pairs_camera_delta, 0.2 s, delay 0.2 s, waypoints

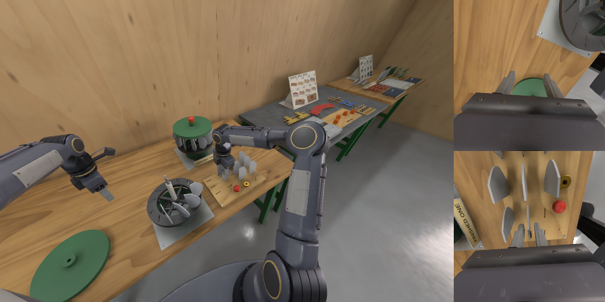R -16 99 758, 0 75 66, 57 54 -62, 20. L -455 156 570, 1 75 67, 78 41 -48, 60. Base. Camera 672, 0 -75 -66

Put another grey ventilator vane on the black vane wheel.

R: position x=+6 y=-1 z=+5 rotation rx=+0.2 ry=-0.1 rz=-0.4 grip=-20 | L: position x=-1 y=+0 z=+0 rotation rx=+0.1 ry=+0.3 rz=+0.2 | base forward=+0 left=+0 turn_left=-0.1
